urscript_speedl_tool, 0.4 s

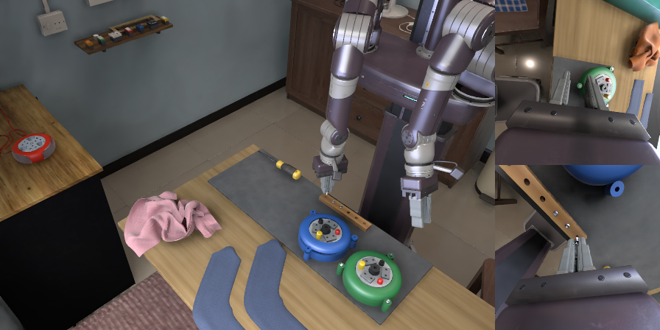R 252 912 912, 3 100 0, -98 3 -21, 8. L 452 808 688, 11 85 -51, -75 -26 -61, 29. Base. Camera 976, 0 67 75, 100 0 0

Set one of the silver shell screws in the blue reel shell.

speedl(in_tool([0.104, 0.095, -0.058, 0.43, 0.13, -0.13]), a=5) # right
rq_move(255) # right
speedl(in_tool([-0.001, 0.001, 0.000, 0.00, 0.00, 0.00]), a=5) # left
rq_move(175) # left
set_base([0.000, 0.000, 0.000])
